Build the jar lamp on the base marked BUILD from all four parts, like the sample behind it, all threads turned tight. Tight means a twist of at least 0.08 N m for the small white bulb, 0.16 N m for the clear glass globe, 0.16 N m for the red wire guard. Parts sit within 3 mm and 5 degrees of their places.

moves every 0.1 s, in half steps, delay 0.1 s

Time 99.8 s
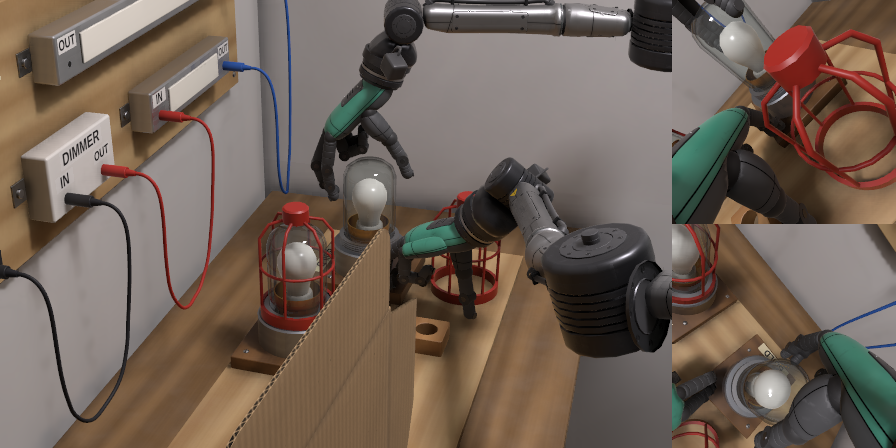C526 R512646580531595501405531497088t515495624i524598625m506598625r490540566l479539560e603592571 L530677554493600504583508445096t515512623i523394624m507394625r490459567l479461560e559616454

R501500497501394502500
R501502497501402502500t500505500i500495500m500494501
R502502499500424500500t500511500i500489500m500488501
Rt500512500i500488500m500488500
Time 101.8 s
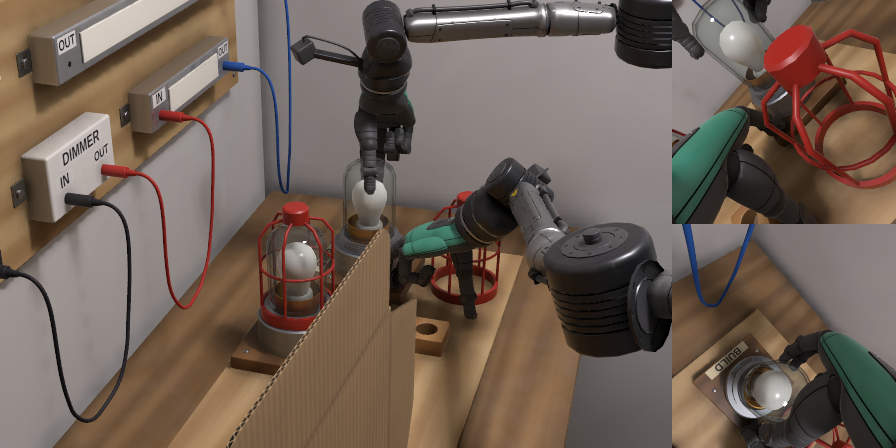C526 R513647580496595470509531595071t513503624i523589625m506588625r490541557l479541552e597589567 L531677554493600504583508444096t515512623i523394624m506393625r490459567l479461560e559616454

R502502499497614499500t504510501i500497500r500502499
R500504500497604499500t503505501i500498500m500498500r500501500
R499504498497580499500t501500500i500499500m500499500r500499500 Lm500509502
R500504500497552499500t501499500i500501500m500501500
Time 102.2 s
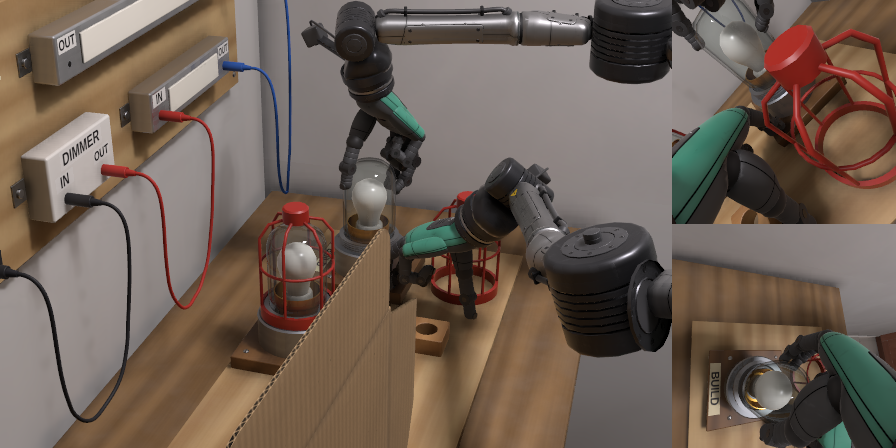C526 R513647580474595485581530550071t512503624i523589625m506589625r490542556l478542551e587591557 L531677554493600504583508444096t515512623i523394624m507393625r490459567l479461560e559616454

R498504501498526501500t501498500i500502500m500501500
Rt501498500i500503500m500502500
R498502501t500498500i500503500m500503500
Rt501494500i500507500m501509500r500500503l500499501
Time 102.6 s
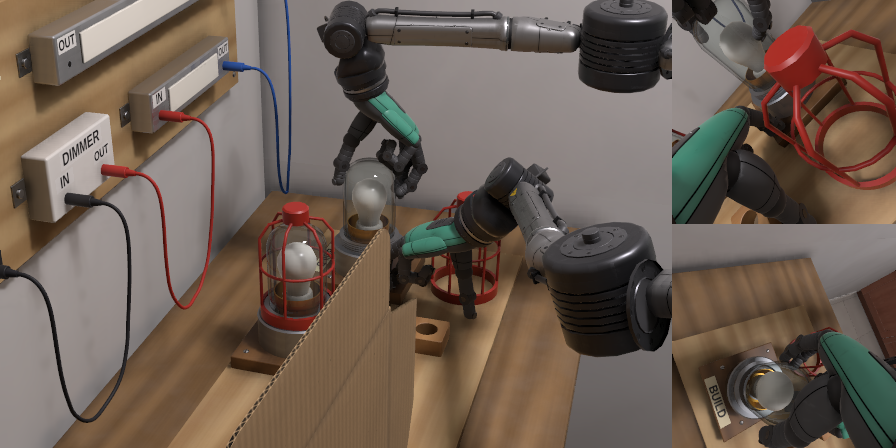C526 R513647580471595492591530528075t513500624i523591625m506590625r490541557l478542551e584592553 L530677554493600504583508444096t515512623i523394624m506394625r490459567l479461560e559616454

Rm501507500r500499504l500500503
Rt502497500r500501505l500499504
R497502499m500501500r500500505l501497504
Rr500500504l501498505 Lm500508503
